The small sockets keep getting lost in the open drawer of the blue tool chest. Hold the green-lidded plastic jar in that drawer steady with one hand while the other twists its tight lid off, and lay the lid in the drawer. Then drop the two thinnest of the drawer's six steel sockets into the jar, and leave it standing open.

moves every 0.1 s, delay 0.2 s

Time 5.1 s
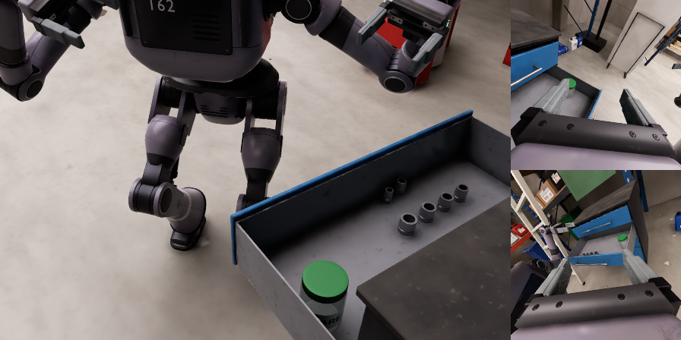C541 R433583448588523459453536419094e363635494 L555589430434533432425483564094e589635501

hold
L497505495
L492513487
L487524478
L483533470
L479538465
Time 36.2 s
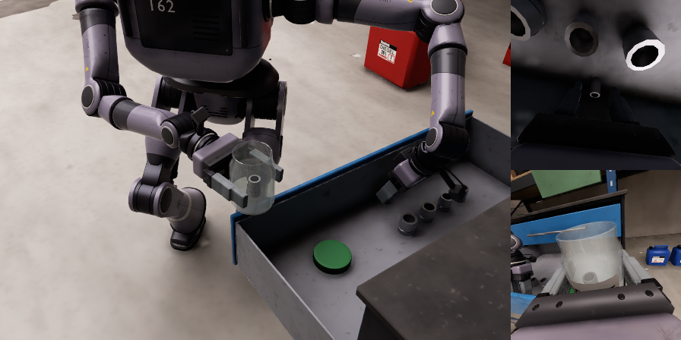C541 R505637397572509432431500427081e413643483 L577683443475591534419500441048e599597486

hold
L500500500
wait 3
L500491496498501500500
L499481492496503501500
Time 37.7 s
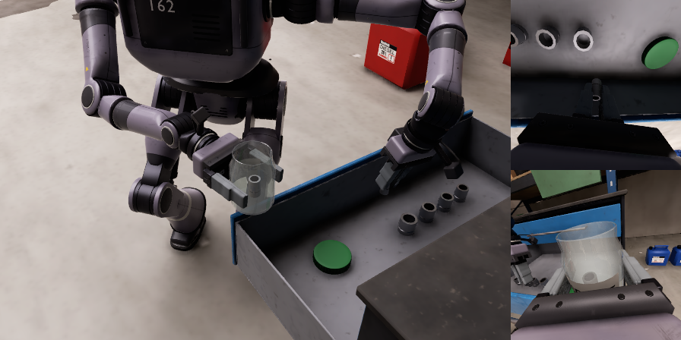C541 R505637397572509432431500427081e413643483 L566659428477597512410484460016e600594489

L461458476481514497500
L460458477482514497500e494498482
Re500499500 L459458478483514496500e491495477
L458459479482513495500
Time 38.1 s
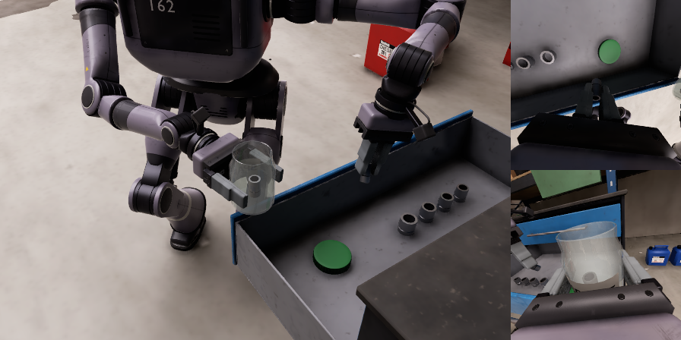C541 R505637397572509432431500427081e413643483 L552644418480598490404479484016e599594486

L457460479481513493500
L455462479481514491500
L453464479482513491500
L451468481484511492500
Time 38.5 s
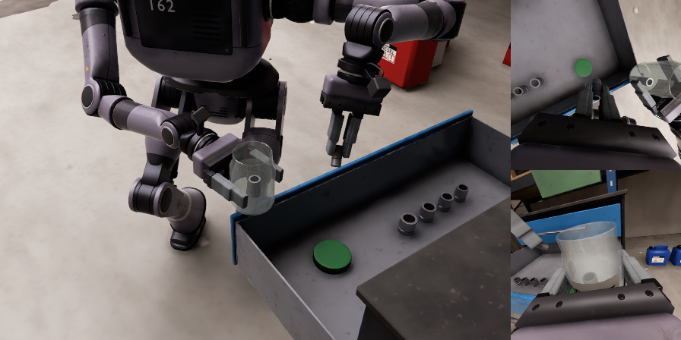C541 R505637397572509432431500427081e413643483 L535627410484594469401485508016e594592475

L448475484491507495500e468486462
L448484488
L456497492499500500500
L467508496
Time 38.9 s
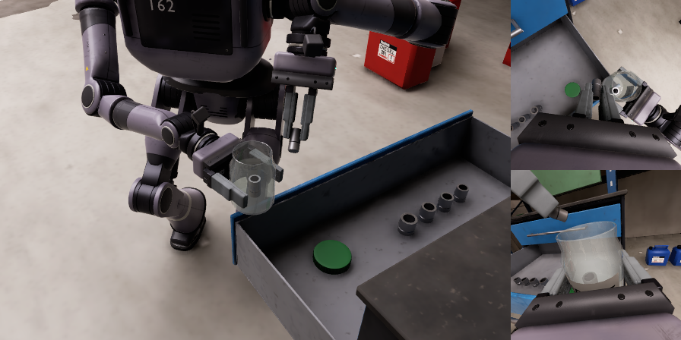C541 R505637397572509432431500427081e413643483 L514614402487587452403500525016e582588459

L481515498
R500500500 L491516499500500501540
L498511500500500501540
L500504501500500500540
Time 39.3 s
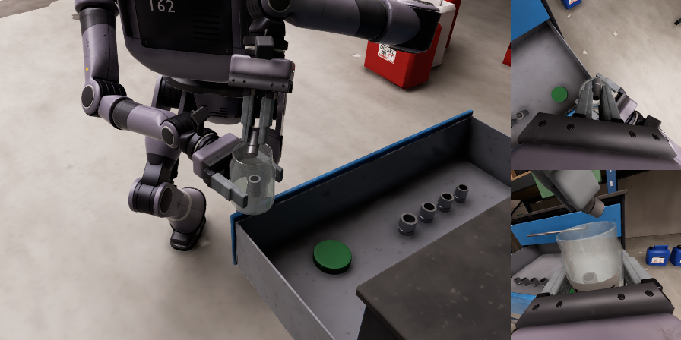C541 R505637397572509432431500427081e413643483 L500615400488587451403500525016e572586450

L500500501500500500540
L500500500500500500540
L500500500500500500540
L501500500500500500530
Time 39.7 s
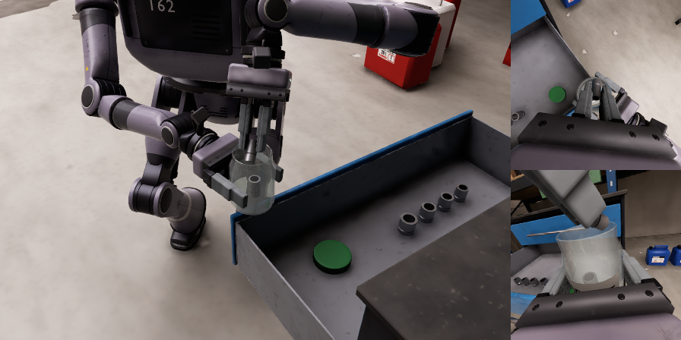C541 R505637397572509432431500427081e413643483 L499618400487587451403500525047e572588450

hold
L500500500
hold
hold
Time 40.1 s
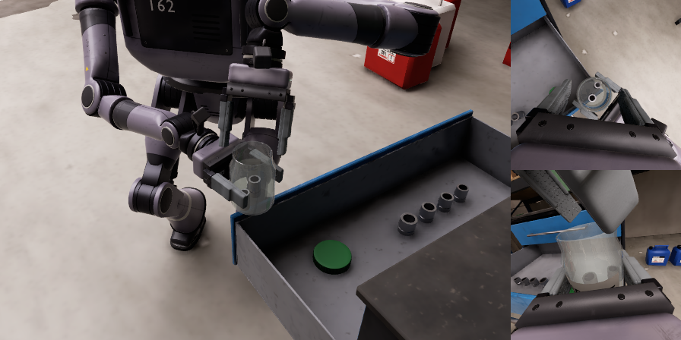C541 R505637397572509432431500427081e413643483 L499618400487586451403500525086e572588450

L500506501
L501512502
L501515503
L501512502500500500476
L501508502
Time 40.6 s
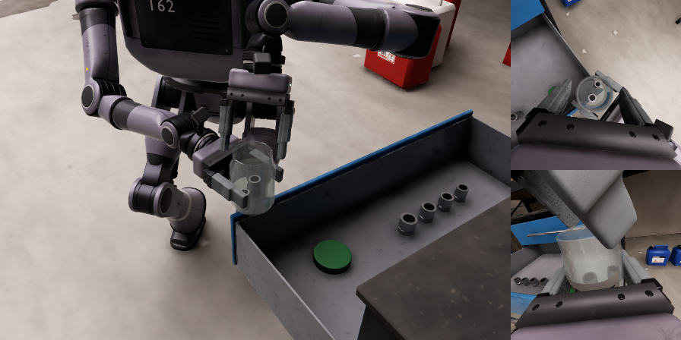C541 R505637397572509432431500427081e413643483 L500622400487586451403500525086e573589451

L500503500
hold
hold
L501500499
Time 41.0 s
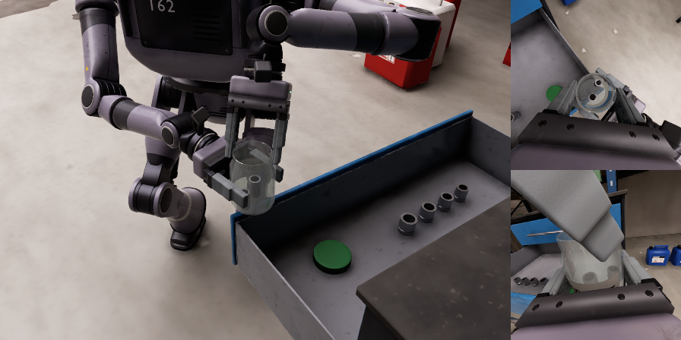C541 R505637397572509432431500427081e413643483 L499624401487587452403499525067e573590451

hold
L501500500500500500493
L501500500500500499504
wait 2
R500500500500500500513 L501500500500500500500
R499500501 L500500500
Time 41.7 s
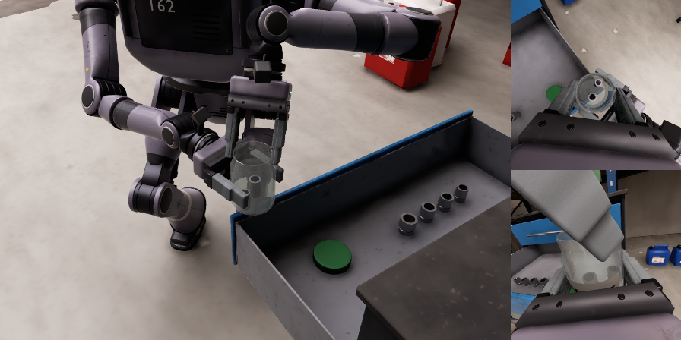C541 R506637397572509432431500427081e414643483 L500624401487587452403499525067e573590451

R491499508
R482498517 L502499499
R472498527 L512496494
R466496533e474526529 L525494488500501500500
R464496535e475525533 L539501480500502500500
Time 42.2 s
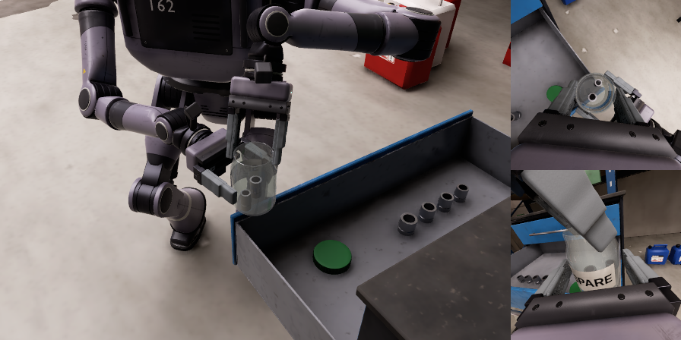C541 R501636401572509431431500427094e410646486 L500624400487587452403500525067e573590451

R466496533e475519530 L547512474500503500500
R474498525 L546529473500505500500
R482498517 L539542474500506500500
R492499508 L532551474500506499500
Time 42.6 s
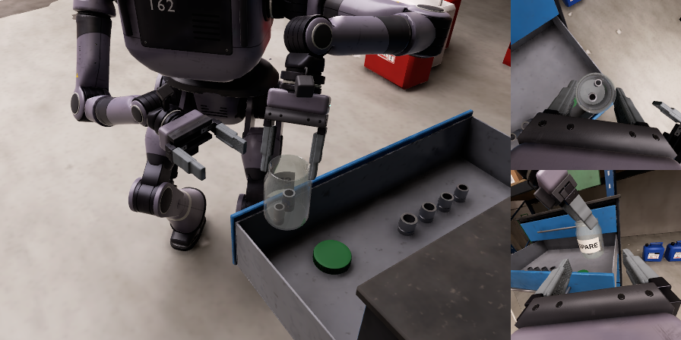C541 R486634415572509431431500428094e399656498 L517627391485587453404499529067e581592457

R497500503 L526553472499506499500
L520550469499505500500
R500500500 L514545467500503500500
L506535471500502500500
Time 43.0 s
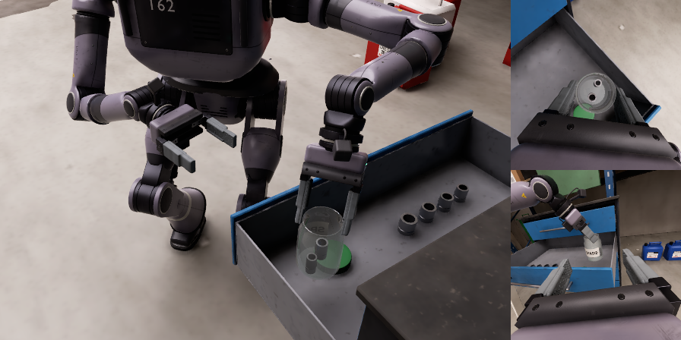C541 R483634418572509431431500428094e395657502 L529647380482587454407500537067e585598462

L501525479
L498517488e490504491
L498514494500500500519
L498508498
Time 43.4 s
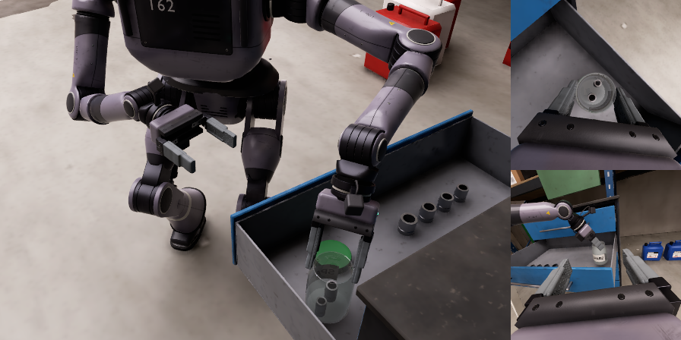C541 R483634418572509431431500427094e395657502 L532661369480587454408500539067e579604457

hold
L499500501
hold
hold
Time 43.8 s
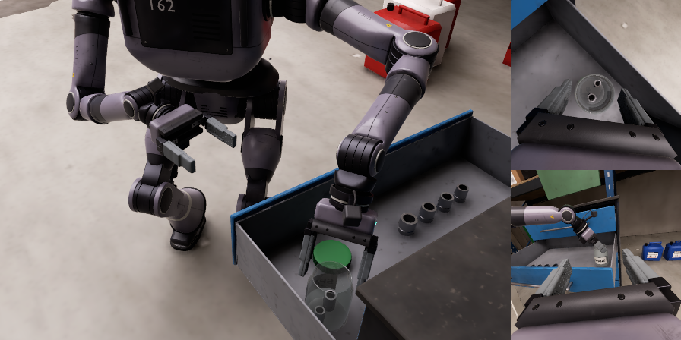C541 R483634418572509431431500427094e395657502 L532664368480587454408500539086e577604455

L500500500
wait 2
L502489505
L505477511500500500508
L508465516
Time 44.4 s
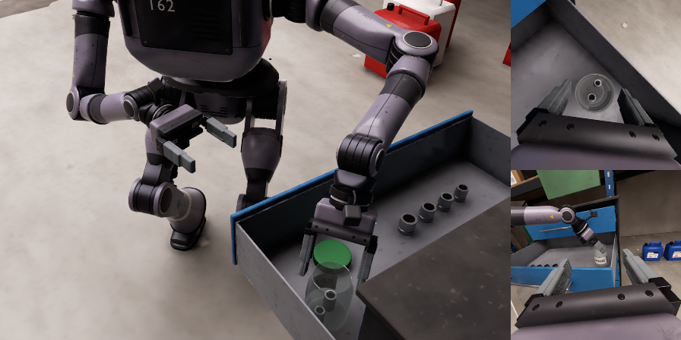C541 R483634418572509431431500427094e395657502 L532664368481587454408500539086e577604455

L508460518
L508455519
L508455519
L506463516
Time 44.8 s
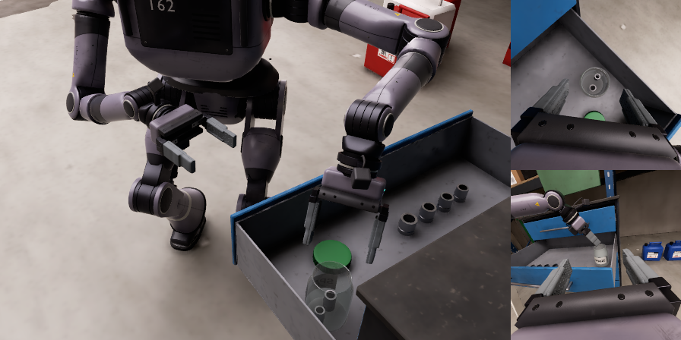C541 R483634418572509431431500427094e395657502 L535647376481587454408500539094e585598462

L504475511
L502488505
L501496501
hold
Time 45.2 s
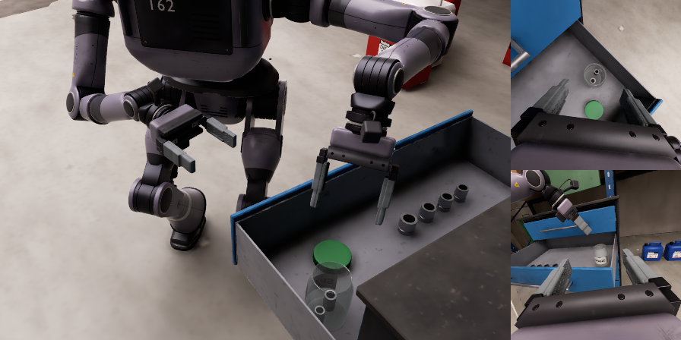C541 R483634418572509431431500427094e395657502 L537636381481587454408500539094e588595465

hold
L500500500
hold
hold
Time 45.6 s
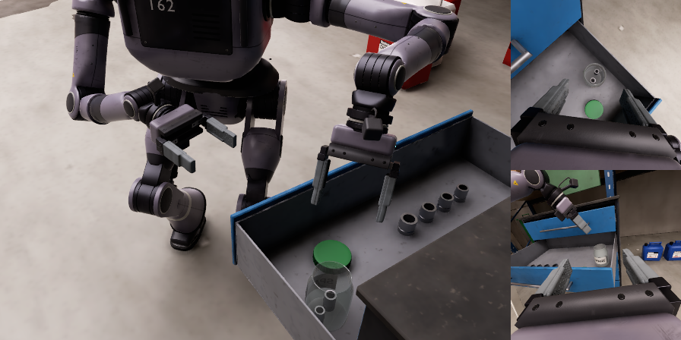C541 R483634418572509431431500427094e395657502 L537635381480587454408500539094e588595466

hold
hold
hold
hold
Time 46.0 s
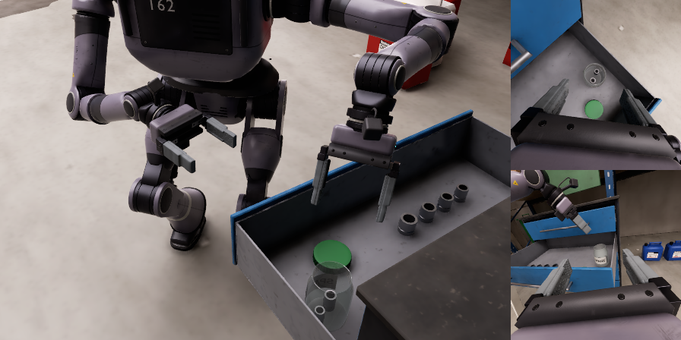C541 R483634418572509431431500427094e395657502 L537635381480587454408500539094e588595466

done
